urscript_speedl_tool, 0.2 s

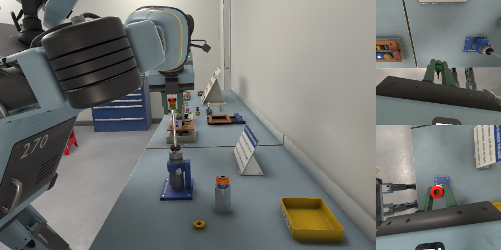R -47 141 739, -3 89 45, 100 0 8, 26. L -21 111 963, -1 100 0, -28 0 -96, 16. Base. Camera 386, -1 25 97, 100 4 0

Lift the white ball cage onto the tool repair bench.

speedl(in_tool([0.005, -0.010, -0.116, 0.00, 0.00, 0.00]), a=5) # right
rq_move(255) # right
speedl(in_tool([0.000, 0.000, 0.000, 0.00, 0.00, 0.00]), a=5) # left
rq_move(255) # left
set_base([0.000, 0.000, 0.00])
